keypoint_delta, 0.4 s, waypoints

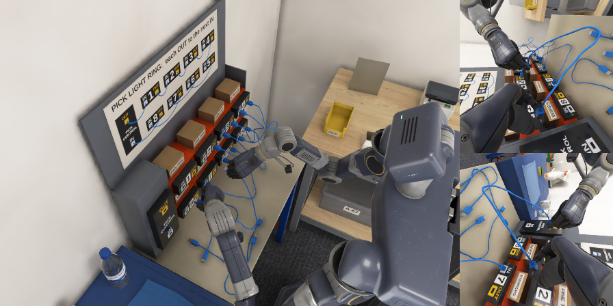R 18 1021 796, -57 71 42, -59 0 -81, 2, tips 13 36 124, 16 60 126, 7 45 62, -10 43 56, -22 42 51. L -84 1012 653, -63 71 32, -46 0 -89, 3, tips 15 -35 124, 16 -60 126, 6 -45 63, -10 -43 56, -22 -42 51. Base. Camera 1280, 1 76 65, 100 -1 0

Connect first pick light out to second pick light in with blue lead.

R455494537483499480492499485t509534483i507465482m500500500r500499500l500500500 L500500500502500504498500496t502485494i503517494m500500500r500500500l501501500 B500500500
